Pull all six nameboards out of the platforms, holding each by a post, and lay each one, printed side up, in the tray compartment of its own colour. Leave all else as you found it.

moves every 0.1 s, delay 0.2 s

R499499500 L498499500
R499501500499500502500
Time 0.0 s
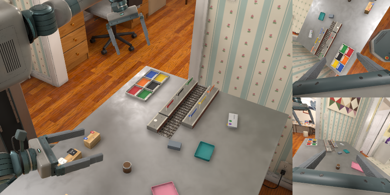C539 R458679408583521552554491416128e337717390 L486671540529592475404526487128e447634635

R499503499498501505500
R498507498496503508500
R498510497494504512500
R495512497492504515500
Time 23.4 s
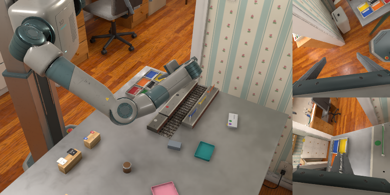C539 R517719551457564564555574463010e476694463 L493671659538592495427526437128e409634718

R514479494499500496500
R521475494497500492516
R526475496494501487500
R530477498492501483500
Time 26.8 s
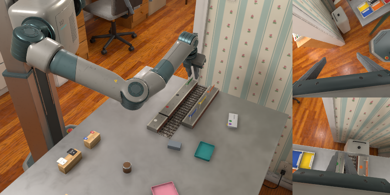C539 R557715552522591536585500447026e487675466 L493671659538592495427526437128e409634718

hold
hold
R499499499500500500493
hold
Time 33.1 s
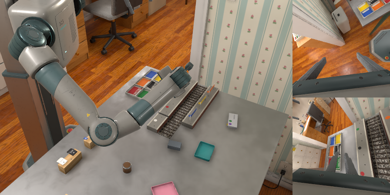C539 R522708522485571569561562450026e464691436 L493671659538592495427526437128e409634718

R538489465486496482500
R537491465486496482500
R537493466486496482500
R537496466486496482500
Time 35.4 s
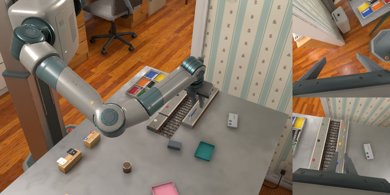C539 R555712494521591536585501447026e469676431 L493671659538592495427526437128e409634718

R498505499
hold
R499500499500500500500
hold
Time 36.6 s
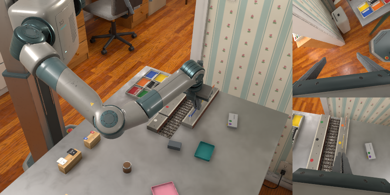C539 R555715494522591535585500447005e469678432 L493671659538592495427526437128e409634718

hold
R499497500499500501500
R500496501497500502500
R500492501496500502504
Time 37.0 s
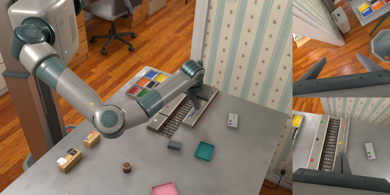C539 R555715494521591535585500447002e469678432 L493671659538592495427526437128e409634718

R500489501
R499483500
R498479501500500501500
R494476509502501503500
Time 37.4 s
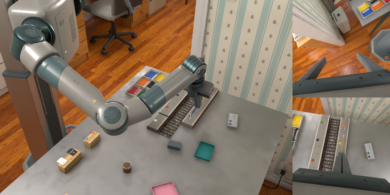C539 R555712495519593531585500447002e471675434 L493671659538592495427526437128e409634718

R489476520504501505500
R481479537507502508500
R475484550510503511500
R471490558512504514500
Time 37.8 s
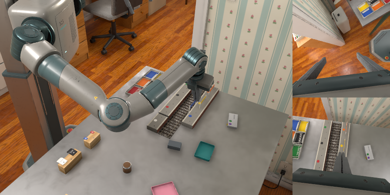C539 R553705499516593534584504446002e473672435 L493671659538592495427526437128e409634718

R469495561513504515500
R469499562513504515500
R469501562513504515500e506523529
R469503562513504514500e504526530
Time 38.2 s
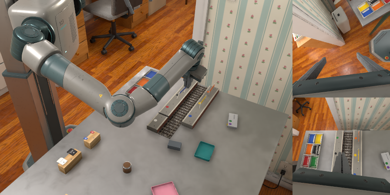C539 R544702518504589545579525445002e477674441 L493671659538593495427526437128e409634718

R469505561513504514500e502528530
R469506561513504514500e499529530
R469508560513504514500
R470510560513504514500
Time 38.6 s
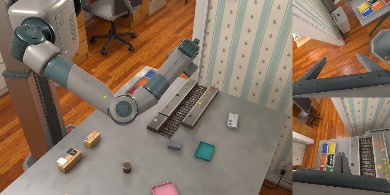C539 R532704542490580559569548446002e478685453 L493671659538593495427526437128e409634718

R471512558512504514500
R473513554511504513500
R476513547510503511500
R480514537508502508500
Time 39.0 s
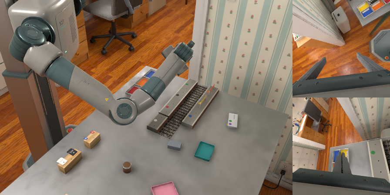C539 R523707560481570569559564451002e477693461 L493671659538592495427526437128e409634718

R485514528506502506500
R489513519505502504500
R493511511503501503500
R496508505
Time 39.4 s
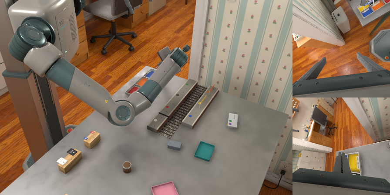C539 R516713573477561576550574455002e473702469 L493671659538592495427526437128e409634718

R498504502
R499502500
hold
hold
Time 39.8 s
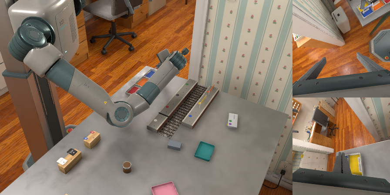C539 R515716575476560576549576456002e471704470 L493671659538592495427526437128e409634718

hold
R499504499
R499509500
R499511500
R499509500
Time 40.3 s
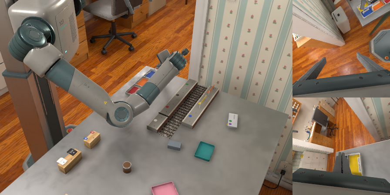C539 R515716575476560576549576456002e471704470 L493671659538592495427526437128e409634718

R499506499
R499503499
hold
R499500499500501499510
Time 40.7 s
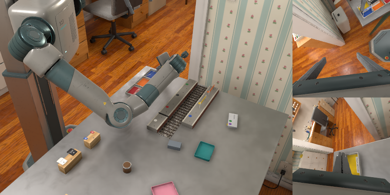C539 R515720575476560576549576456002e470705471 L493671659538592495427526437128e409634718

R499499500500501500508
R499499500500500500500
hold
R500499499
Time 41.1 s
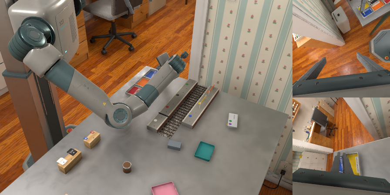C539 R515720575476560577548576456010e470706470 L493671659538592495427526437128e409634718

R501497498
R503495496
R506490494
R509485492500500499500
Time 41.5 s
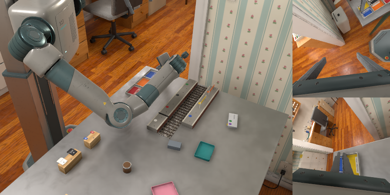C539 R516720575476560576549576456010e470705470 L493671659538592495427526437128e409634718

R515479486498500497500e511485498
R521476477496499494516
R530476466493498490500
R536478456490497487500
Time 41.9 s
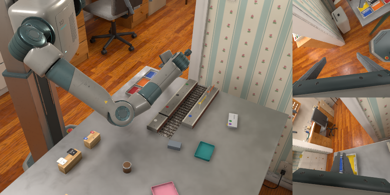C539 R521714571478562575551573455026e474701469 L493671659538592495427526437128e409634718

R541480450488496484500
R542483447487496482500
R543486446486496482500
R542488446486496481500
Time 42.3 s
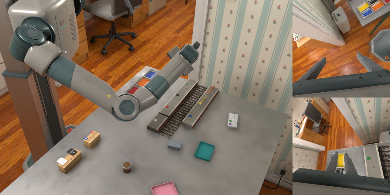C539 R533708558485572568562560450026e479691465 L493671659538592495427526437128e409634718

R542490447486496481500
R542492447486496481500e506474486
R542496447486496482500
R540499447486496482500
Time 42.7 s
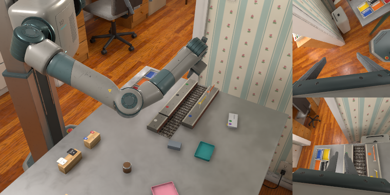C539 R550704538501585553577533446026e483677456 L493671659538592495427526437128e409634718

R536503452487496483500
R532506458489497485500
R523510469492498489500
R516512478494499492500
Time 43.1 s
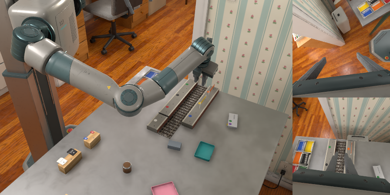C539 R562704523515590542584511446026e483672453 L493671659538592495427526437128e409634718

R508511487
R504507493
R501504497
R499501499500500499500
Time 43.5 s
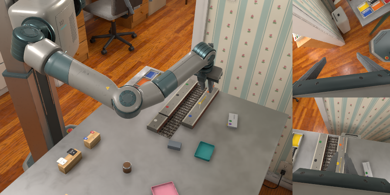C539 R568709516522590536585501447026e482672450 L493671659538592495427526437128e409634718

hold
hold
hold
R499500499
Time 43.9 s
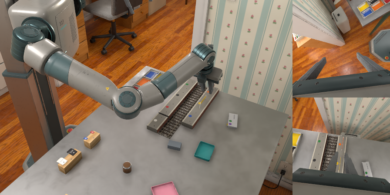C539 R568709516523590536585500447026e482672450 L493671659538592495427526437128e409634718

hold
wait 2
R499505499
R499511499
R499515499
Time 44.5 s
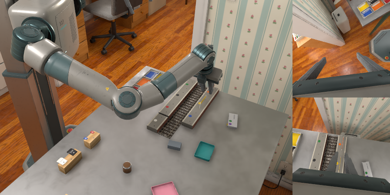C539 R568710516523590536585500447026e482672450 L493671659538592495427526437128e409634718

R500512499
R499508499
R499504500
hold
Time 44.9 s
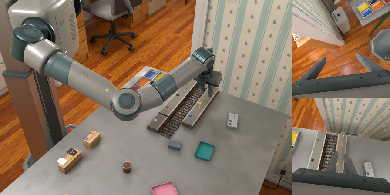C539 R568714515523590536585500447026e481674450 L493671659538592495427526437128e409634718

hold
R499499499500500500493
hold
R499499499500500500493
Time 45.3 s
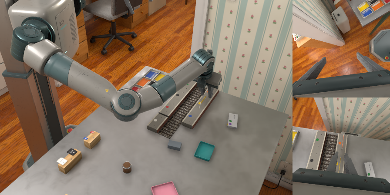C539 R568715516523590536585500447026e481675450 L493671659538592495427526437128e409634718

hold
R498499500500500500496
hold
R499499500500500500497
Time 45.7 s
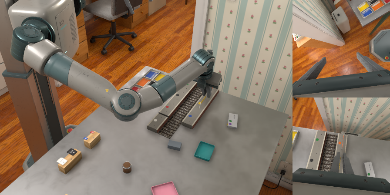C539 R568715515523590536585500447012e481675450 L493671659538592495427526437128e409634718

R499499499
hold
R499498500498500501500
R500496500497500502500
